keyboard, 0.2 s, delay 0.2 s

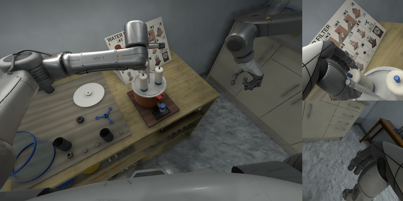R 418 461 406, 0 100 0, 91 0 -42, 42, tips 14 22 134, 26 79 135, 7 80 135, -11 44 71. L -38 433 514, 2 100 0, 10 -1 -100, 33, tips 15 -26 134, 25 -75 135, 7 -75 135, -11 -43 68. Base. Head -6 56. Camera 666, 0 83 56, 100 0 0

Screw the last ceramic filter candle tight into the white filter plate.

L> a1 f1 e23 x15 thumb 0 0 -1 ring 0 -1 -2
